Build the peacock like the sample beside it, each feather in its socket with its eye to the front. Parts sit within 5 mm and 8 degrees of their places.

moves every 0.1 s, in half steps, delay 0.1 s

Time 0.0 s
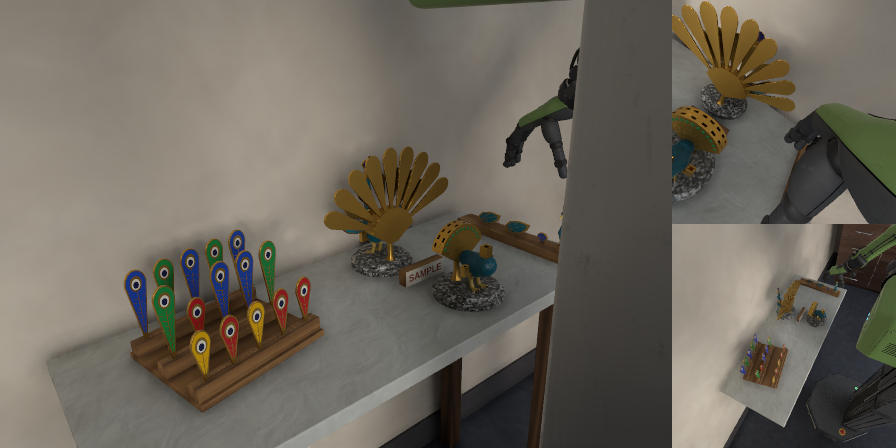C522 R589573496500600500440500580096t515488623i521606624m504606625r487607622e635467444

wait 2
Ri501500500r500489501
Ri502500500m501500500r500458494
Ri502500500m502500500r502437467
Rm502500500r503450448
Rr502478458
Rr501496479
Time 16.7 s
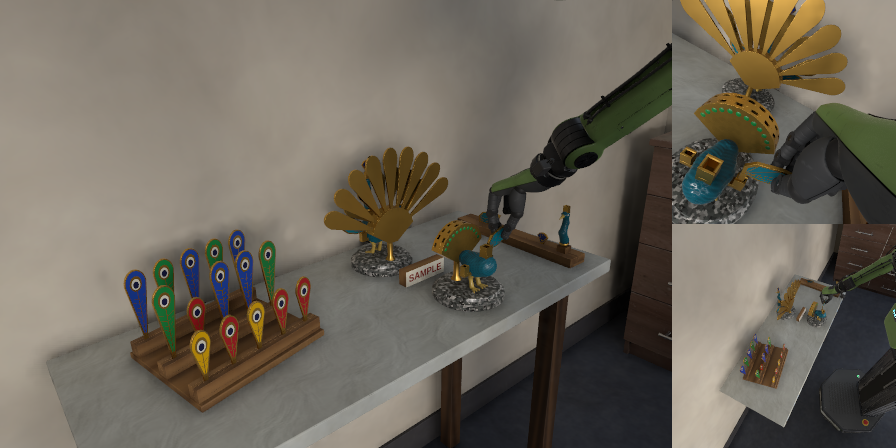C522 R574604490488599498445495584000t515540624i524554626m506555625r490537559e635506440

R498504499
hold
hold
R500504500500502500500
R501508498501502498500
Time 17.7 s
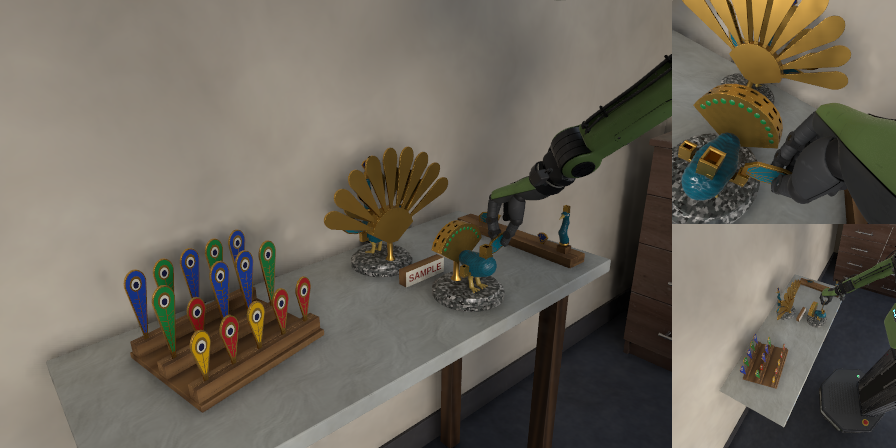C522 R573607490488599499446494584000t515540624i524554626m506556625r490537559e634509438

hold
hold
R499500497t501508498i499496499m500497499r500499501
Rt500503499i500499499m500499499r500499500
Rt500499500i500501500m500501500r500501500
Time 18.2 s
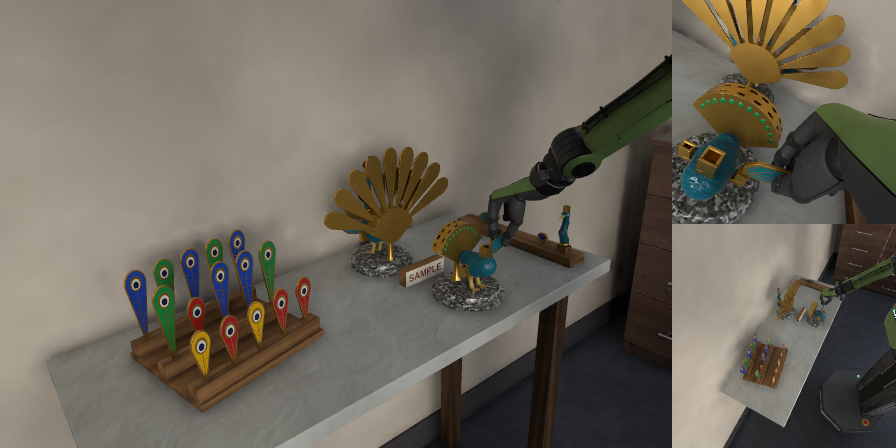C522 R574607490488599499447494584000t515540625i524555626m507556626r490537560e634509438

Rt500498500i500502500m500502500r500501499
Rt500497500i500503500m500503500
R498498499t500496500i500504500m500504500
R500486500498500499500t500493500i500506500m500505500r500501503
R502472501498498499500r500501504
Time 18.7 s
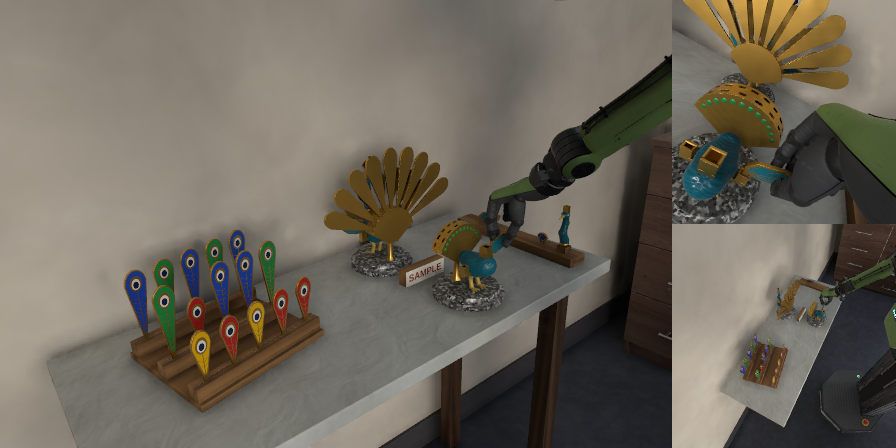C522 R573607490488599499447494584008t514536625i524559625m507560625r490538559e634509438

R503458503497496497500r500501504
R507448505497494492500r500502504
R509446508500486485500t501499500
R513452510502478479500i499500500r500501502
R512458507505476478500
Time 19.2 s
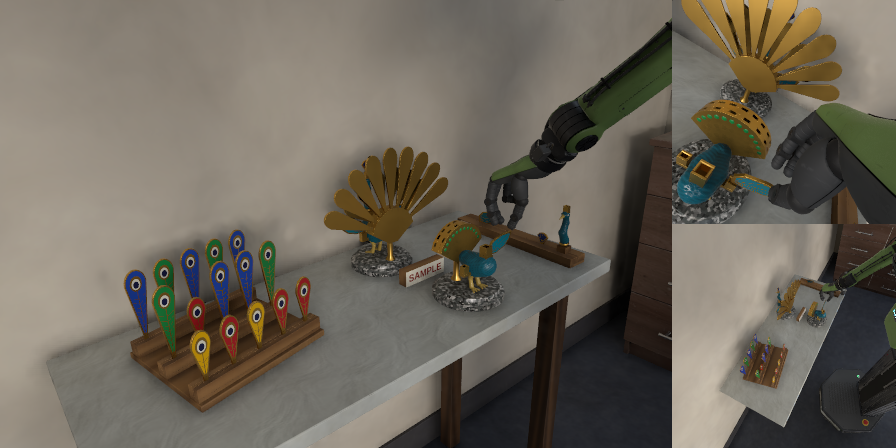C522 R575595492496600498440500580017t515531625i524563626m507563626r490540565e637492451

R508466506504476480500
R504474500503480484500
R502482496501486487500
R499490497
R501496498499498497500
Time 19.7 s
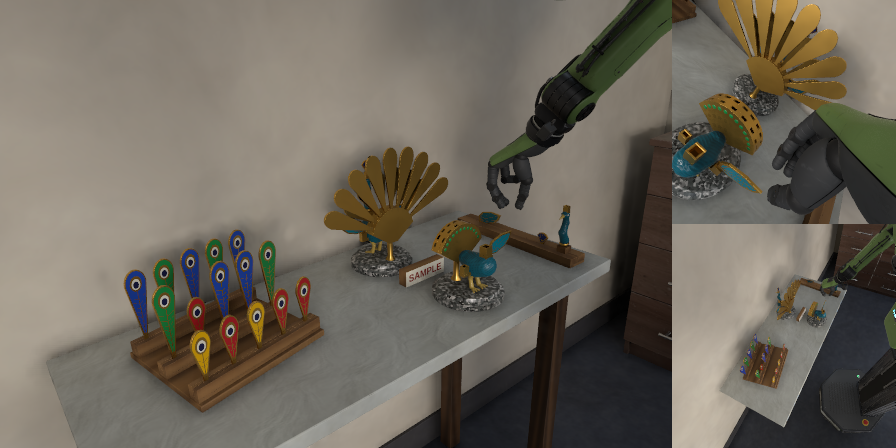C522 R577588492511599501428507569017t515531625i523563626m507563626r490540566e633480460

hold
R500500500
hold
B500500504
B500500512
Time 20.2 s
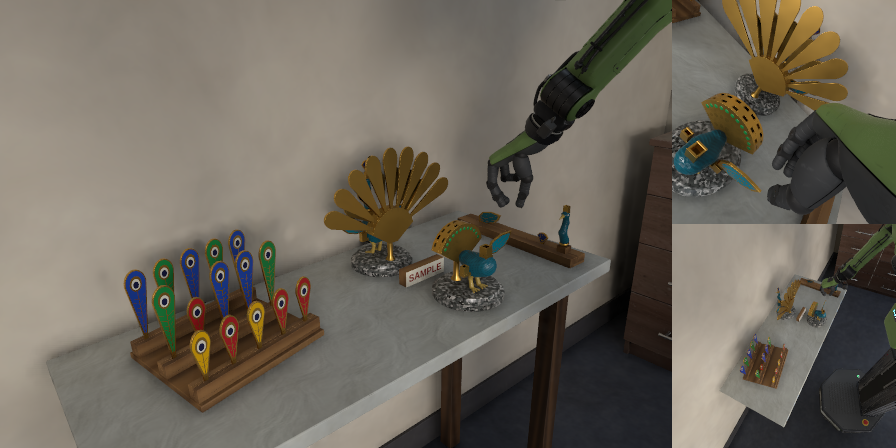C522 R577588492511599501427508568017t515531625i523563626m507563626r490540566e632479461

B500500522
B500500531
B500500539
R496498498500498500500 B500500548
B500500555
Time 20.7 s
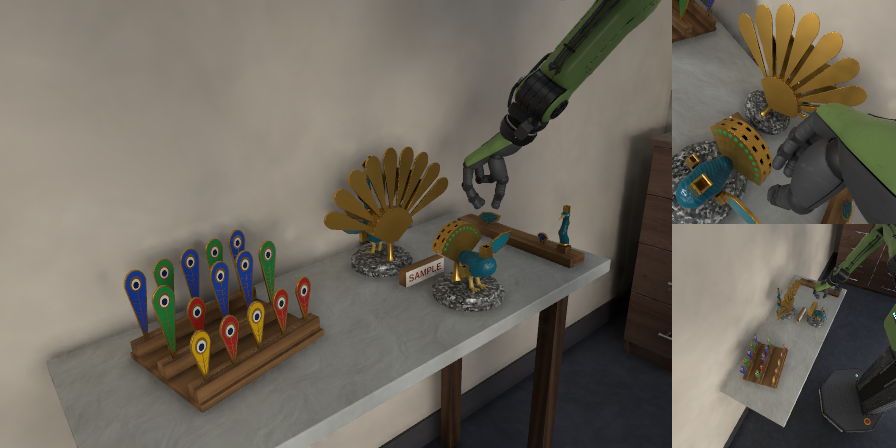C522 R561588492511599502420508559017t515531625i523563626m507563626r490540566e619479467

B500500562
B500500567
R498500499 B500500573
B500500577
B500500581
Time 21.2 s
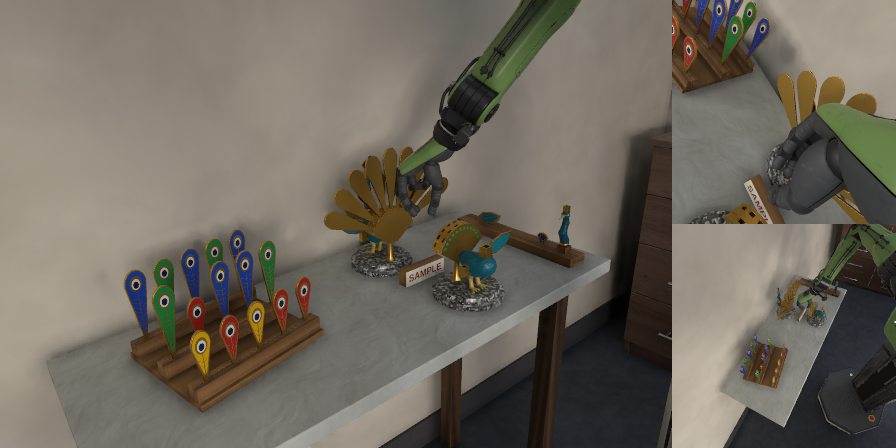C522 R527588484510599505407508537017t515531625i523563626m507563626r490540566e589479475

B500500584
B500500586
B500500586
B500500585
B500500584
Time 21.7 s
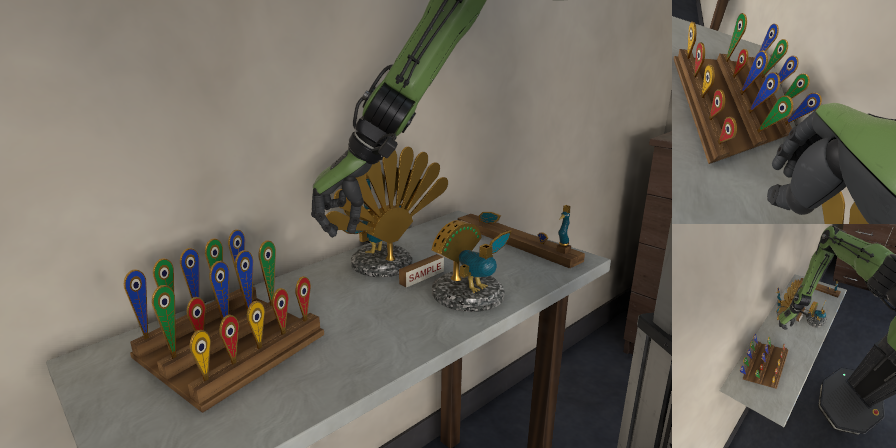C522 R489588464508599508401508507017t515531625i523563626m507563626r490540566e552479474

B500500583
B500500579
B500500575
B500500570
B500500564
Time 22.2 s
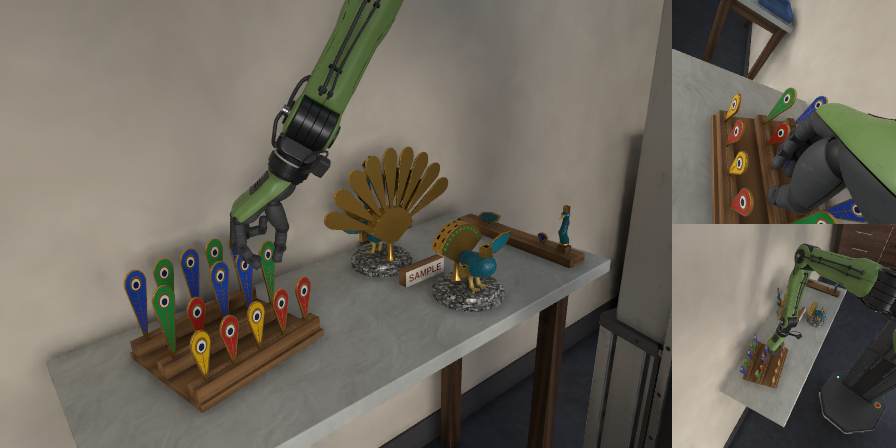C522 R459588434506599510403508477017t515531625i523563626m507563626r490540566e518479464

B500500557
B500500550
B500500542
R502500501 B500500533
B500500525
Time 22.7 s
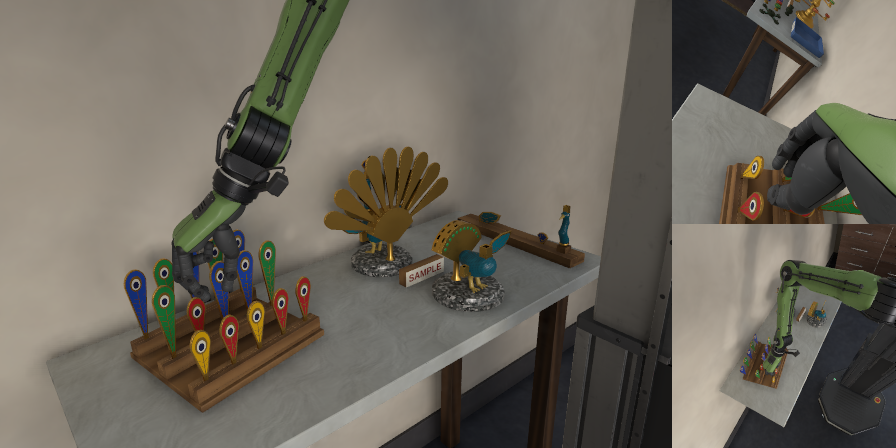C522 R448588416504599511408508463017t515531625i523563626m507563626r490540566e500479453

R501500503 B500500516
R501500503500502500500
B497500501
B491500499
B484500500
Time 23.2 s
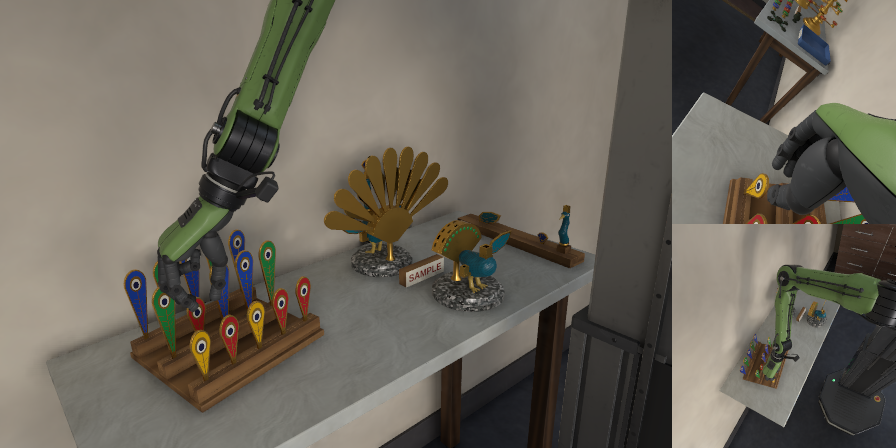C522 R448588413504599511408508461017t515531625i523563626m507563626r490540566e498479451

B478500500
B471500501
B465500501
B459500501
B453500501
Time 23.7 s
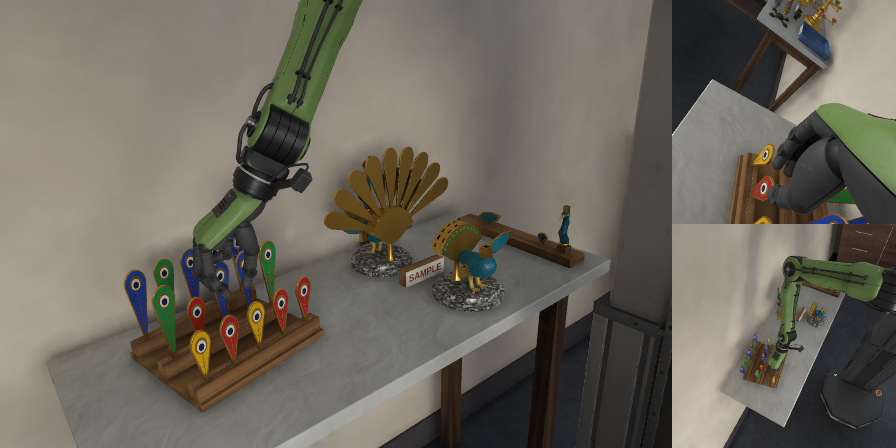C522 R460588423504599511408508461017t515531625i523563626m507563626r490540566e511479461

B448500501
B443500502
B439500501
B434500501
B432500501
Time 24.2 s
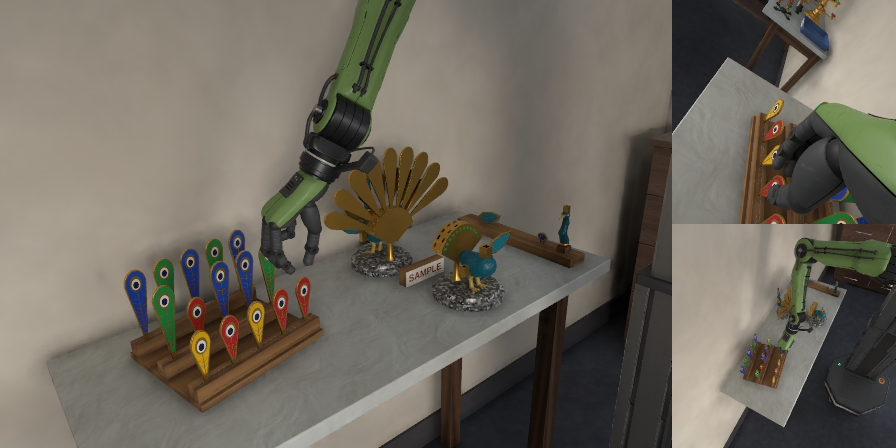C522 R484588441504599511409508460017t515531625i523563626m507563626r490540566e534479479

B429500502
B427500502
R500500500 B425500502
B424500501
B423500501
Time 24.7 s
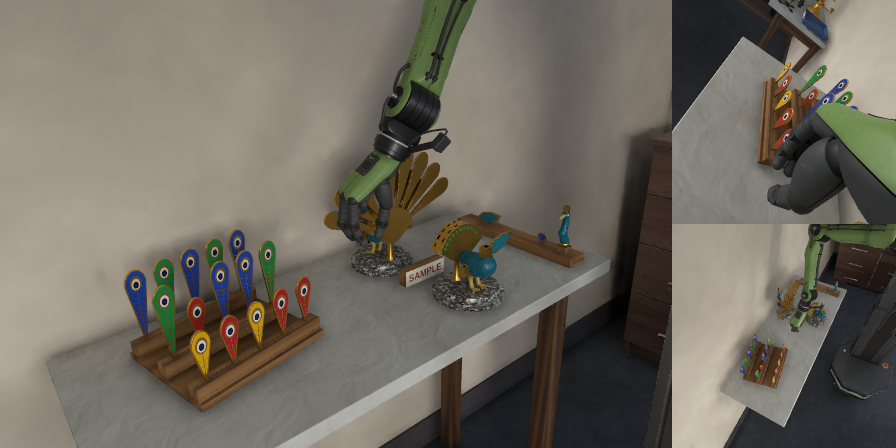C522 R514588464504599511409508460017t515531625i523563626m507563626r490540566e564479503

B424500501
B424500502
B426500502
B429500501
B432500501
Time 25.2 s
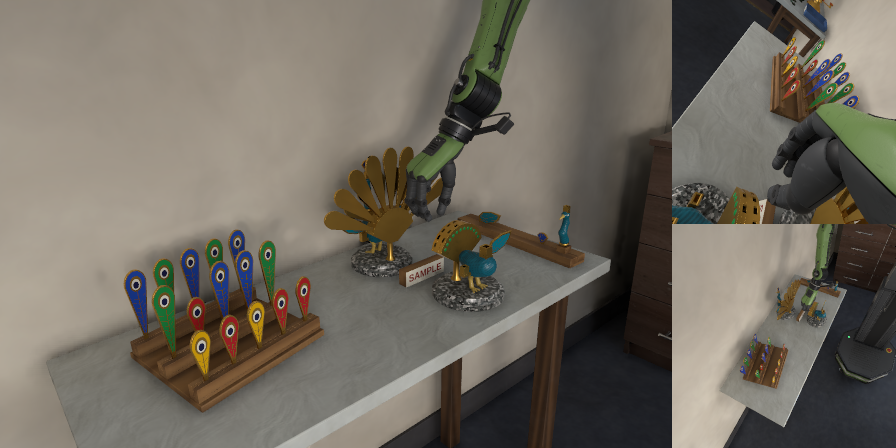C522 R544588488504599511409508459017t515531625i523563626m507563626r490540566e594479526

B434500501
B437500501
B442500501
B448500501
B452500501
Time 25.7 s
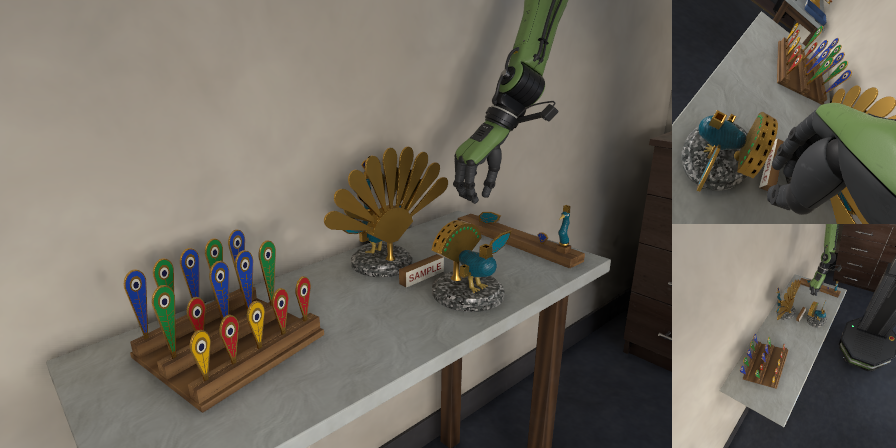C522 R569588507504599510409508459017t515531625i523563626m507563626r490540566e619480546

B458500501
B464500501
B470500501
B476500500
B483500500
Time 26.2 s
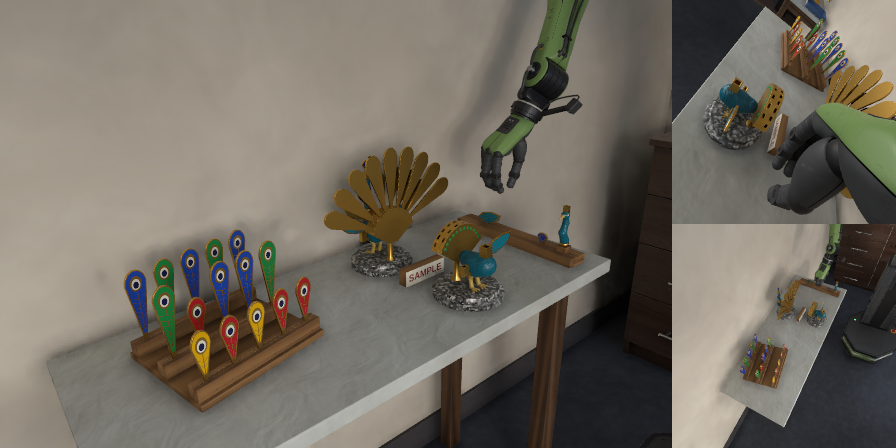C522 R583588518504599511409508459017t515531625i523563626m507563626r490540566e632480557

B490500500
hold
hold
hold
hold
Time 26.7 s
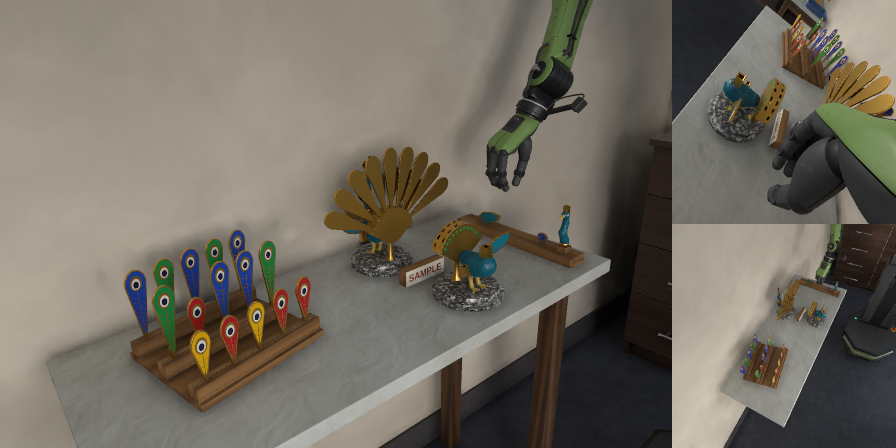C522 R584588519504599511409508459017t515531625i523563626m507563626r490540566e634479558

hold
R496504514501498503500
R490512528503496503500
R487526549507490505500
R490536568509486508500
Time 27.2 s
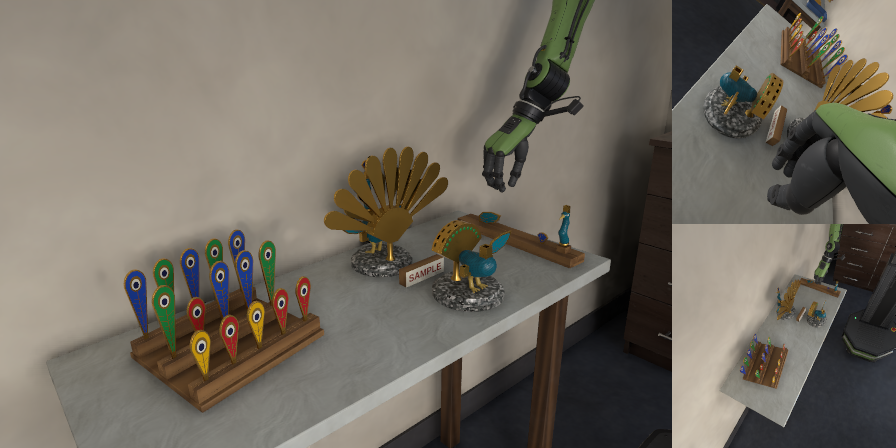C522 R583590525501599513411507456017t515531625i523563626m507563626r490540566e637482559

R501546588512482507500
R514552602514478508500
R526560605516478509500
R529562598515480511500
R526562575512486512500
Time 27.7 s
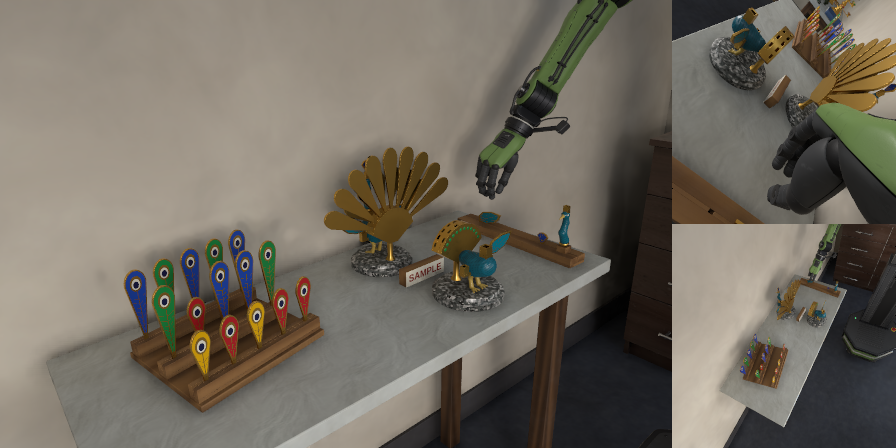C522 R586604551490597524419506441017t515531625i523563626m507563626r490540566e650496558

R517558551510492513500
R509548526506498511500
R502534510503500508500
R500518500
hold
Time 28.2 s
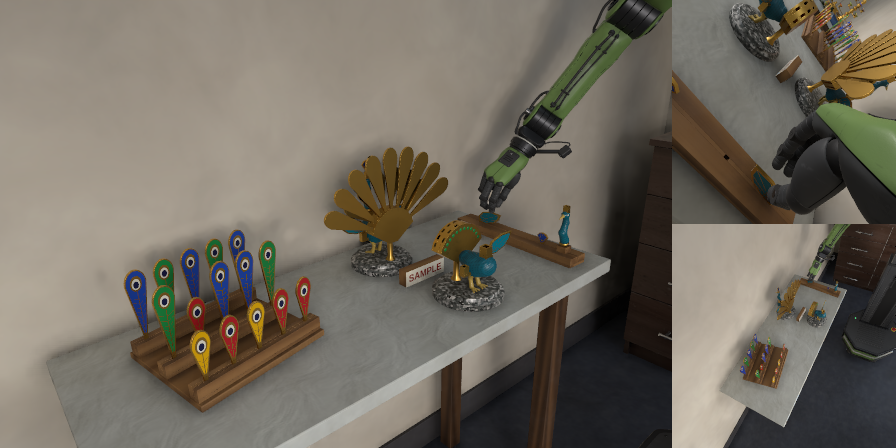C522 R588615558481594527421502439017t515531625i523563626m507563626r490540566e655509551

hold
hold
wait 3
R498498499
hold
hold
